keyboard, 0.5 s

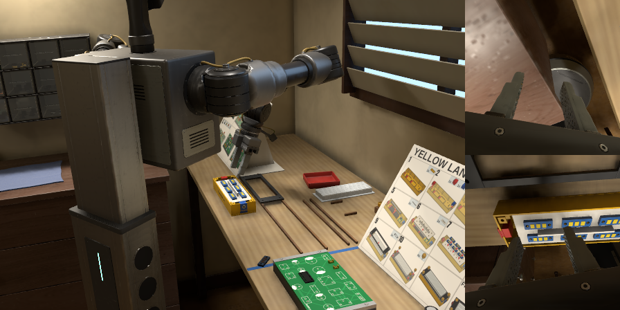R -13 555 1497, -35 93 -9, 40 7 -91, 52. L -282 535 1683, 0 100 0, 90 0 -44, 47. Base. Camera 1415, -2 32 95, 100 6 0

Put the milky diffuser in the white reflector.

R> d70 r1 s17 i13 q40 l3 z7
